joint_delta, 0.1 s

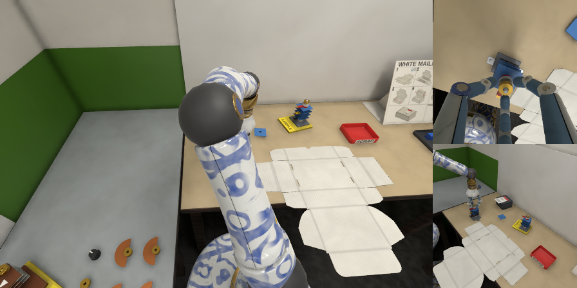R joints -31 33 -57 101 31 63 71, 502 -86 126, 0 0 -100, -31 -95 0, 34, tips 0 -25 146, 22 13 147, -21 13 146. Torso joints 487. Base. Head -15 47. Camera 17 131 691, 66 -17 -73, -26 -97 0

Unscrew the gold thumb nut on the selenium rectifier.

R466532441501546520745500t500500500i500500500m501500500
